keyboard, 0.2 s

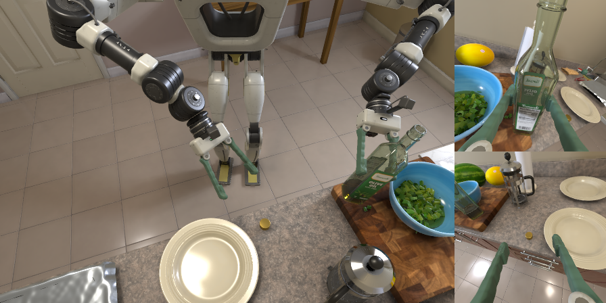R -6 675 398, 51 64 -58, -75 0 -66, 99. L 345 627 386, -21 31 -93, -97 -20 15, 60. Camera 819, -4 80 60, 100 5 0

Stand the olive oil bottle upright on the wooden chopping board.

L> d2 f5 w8 e3 l7 x9
